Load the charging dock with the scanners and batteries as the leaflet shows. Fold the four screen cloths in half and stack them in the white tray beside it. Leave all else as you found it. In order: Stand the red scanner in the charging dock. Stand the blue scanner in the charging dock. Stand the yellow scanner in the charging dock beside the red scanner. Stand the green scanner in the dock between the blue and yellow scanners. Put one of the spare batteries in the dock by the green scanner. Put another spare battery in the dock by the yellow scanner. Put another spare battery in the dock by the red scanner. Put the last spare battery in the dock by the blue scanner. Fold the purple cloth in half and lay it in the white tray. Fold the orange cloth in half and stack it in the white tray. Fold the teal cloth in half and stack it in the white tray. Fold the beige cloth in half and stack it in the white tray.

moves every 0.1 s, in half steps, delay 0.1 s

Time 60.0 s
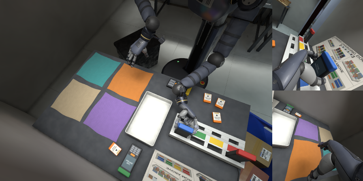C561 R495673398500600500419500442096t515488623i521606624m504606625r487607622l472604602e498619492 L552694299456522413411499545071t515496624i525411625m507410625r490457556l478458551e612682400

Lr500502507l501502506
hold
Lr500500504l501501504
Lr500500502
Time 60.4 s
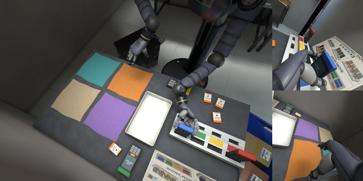C561 R495673398500600500419500442096t515488623i521606624m504606625r487607622l472604602e498619492 L552694299456522413411499545081t515501624i524406625m507406625r490460562l479461557e612682400

Lr500500502l500500502
hold
Lr500500502
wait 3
L501502498
hold
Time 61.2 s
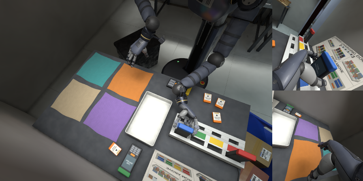C561 R495673398500600500419500442096t515488623i521606624m504606625r487607622l472604602e498619492 L552694299456522413411499545081t515501624i524406625m507406625r490460566l478461560e612682400

L500500500
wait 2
L511492522t500502500i500498500m500498500
L522484544
L529478559504504497500
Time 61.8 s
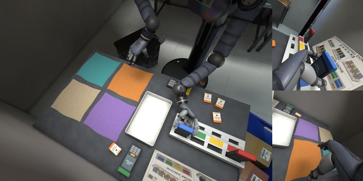C561 R495673398500600500419500442096t515488623i521606624m504606625r487607622l472604602e498619492 L553694300456522413411499545081t515501624i524405625m507405625r490460566l478461560e613682401

L531474560508508493500e556528535
L529476552514514487500
L521478541518518485500
L516480534519520483500
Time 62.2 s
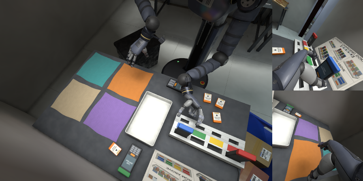C561 R495673398500600500419500442096t515488623i521606624m504606625r487607622l472604602e498619492 L559689312452529417414501550085t515503624i524404625m507404625r490459566l478461560e624688409

L512480532519520481500
L510482528519520481500
L508482527519522481500
L507484524521522482500
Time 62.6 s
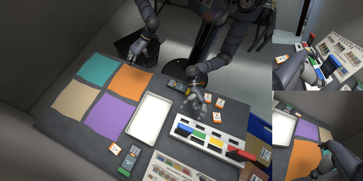C561 R495673398500600500419500442096t515488623i521606624m504606625r487607622l472604602e498619492 L561686320446547430422503563085t515503624i524404625m507404625r490459566l478461560e631690410

L505486523521520482500
L503488524521520482500e513490475
L503488524519522481500
L504490525519522481500
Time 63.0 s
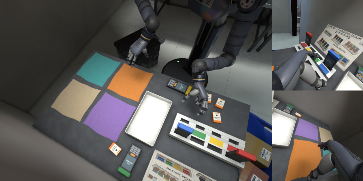C561 R495673398500600500419500442096t515488623i521606624m504606625r487607622l472604602e498619492 L563683326444564448433503574085t515503624i524404625m507404625r490459566l478461560e635689407

L505494528519522481500
L504496530516522479500
L504498530510524478500
L503500531508526477500
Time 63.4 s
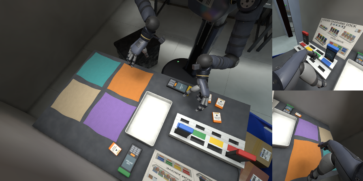C561 R495673398500600500419500442096t515488623i521606624m504606625r487607622l472604602e498619492 L564682331446576464445501583085t515503624i524404625m507404625r490459566l478461560e637687403

L503502531506526476500
L501504532506524476500
L501504532507524479500
L500506534507526479500
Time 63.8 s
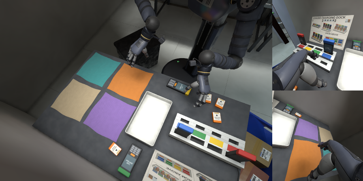C561 R495673398500600500419500442096t515488623i521606624m504606625r487607622l472604602e498619492 L565683339457588479464505593085t515503624i524404625m507404625r490459566l478461560e640685399

L500506534506526476500
L500508534506524476500e507488479
L497508535507524479500
L497510535507526479500
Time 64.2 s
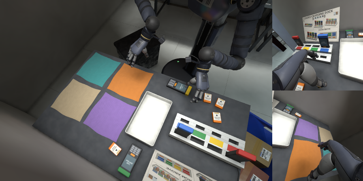C561 R495673398500600500419500442096t515488623i521606624m504606625r487607622l472604602e498619492 L565685347469595490482505598085t515503624i524404625m507404625r490459566l478461560e642683396

L499510536506526476500
L499512536505526478500
L498514538506526481500
L501518539504530489500
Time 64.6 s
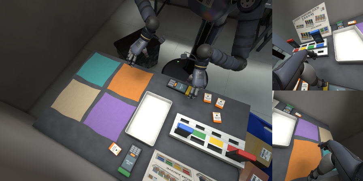C561 R495673398500600500419500442096t515488623i521606624m504606625r487607622l472604602e498619492 L565688355484599498502502600085t515503624i524404625m507404625r490459566l478461560e642681393

L503522540503532499500
L503528540502534505500
L504532539503534506500
L505538541503534506500
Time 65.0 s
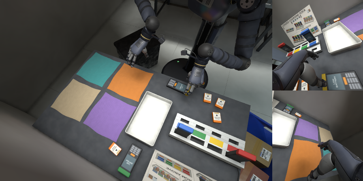C561 R495673398500600500419500442096t515488623i521606624m504606625r487607622l472604602e498619492 L566692364488599503525500597085t515503624i524404625m507404625r490459566l478461560e649682395

L503540540502532505500
L502534533502526505500e547492510
L501522523502518505500e535492503
L502512513501510503500
